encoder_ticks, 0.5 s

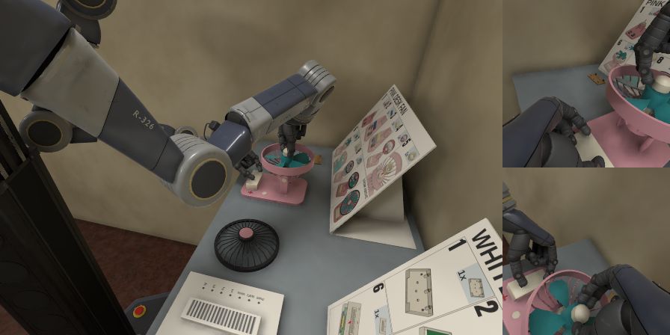R joints -26 41 -5 59 33 -78 -57, 493 125 144, 1 -1 -100, 7 100 -1, 24, tips 15 27 124, 24 67 125, 7 67 125, -10 40 66, -21 39 59. L joints 20 -28 -9 96 24 -14 26, 409 183 46, 52 -49 -70, -70 -71 -2, 19, tips 19 -23 124, 17 -71 125, 6 -44 73, -9 -40 64, -21 -40 58. Torso joints 684. Base. Camera 263 -472 490, 17 83 -54, 97 -22 -3
1756,2512,1995,2715,2425,1158,1399,24,15,27,124,24,67,125,7,67,125,-10,40,66,-21,39,59,2281,1734,1940,3140,2322,1893,2347,19,19,-23,124,17,-71,125,6,-44,73,-9,-40,64,-21,-40,58,684,0,0,2048

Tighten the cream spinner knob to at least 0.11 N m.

1763,2528,1995,2688,2450,1141,1353,3,16,42,120,23,57,123,6,57,123,-10,40,64,-21,39,57,2288,1737,1934,3126,2316,1885,2348,24,15,-20,124,15,-73,125,6,-44,72,-9,-40,64,-21,-40,58,683,0,0,2048
